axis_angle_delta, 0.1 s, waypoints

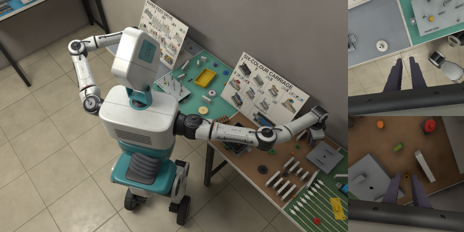R 285 -822 821, 6 -19 -98, 96 28 0, 27. L 470 179 938, 0 0 -100, -69 -73 0, 19. Base. Camera -597 -404 2150, 53 20 -82, 28 -96 -6

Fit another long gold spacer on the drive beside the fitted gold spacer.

right position: 0.0 0.0 -0.3; rotation: 0.19 -0.82 0.54 0.1
left position: 0.0 0.0 0.0; rotation: -0.10 0.78 0.62 0.1
base: 0.0 0.0 0.0
